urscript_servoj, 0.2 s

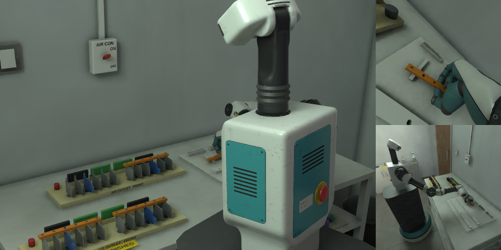R joints 46 40 48 43 -61 -23, 575 -593 11, 0 0 -100, 100 -10 0, 3, tips 18 33 106, 19 59 108, 6 43 72, -10 40 64, -21 39 58. Torso joints 278. Base. Camera -525 884 822, 61 -71 -35, -75 -66 2
servoj([0.8112, 0.7007, 0.8441, 0.7449, -1.0730, -0.3983])
rq_move(248)
set_thumb([0.018, 0.033, 0.106])
set_index([0.019, 0.059, 0.108])
set_middle([0.006, 0.043, 0.072])
set_ring([-0.010, 0.040, 0.064])
set_little([-0.021, 0.039, 0.058])
set_torso([0.278])
set_base([0.000, 0.000, 0.0000])

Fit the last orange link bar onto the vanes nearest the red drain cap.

servoj([0.8054, 0.7080, 0.8779, 0.7430, -1.0956, -0.3776])
rq_move(255)
set_thumb([0.018, 0.036, 0.105])
set_index([0.019, 0.055, 0.106])
set_middle([0.006, 0.043, 0.069])
set_ring([-0.010, 0.040, 0.061])
set_little([-0.020, 0.039, 0.056])
set_base([0.000, 0.000, 0.0001])
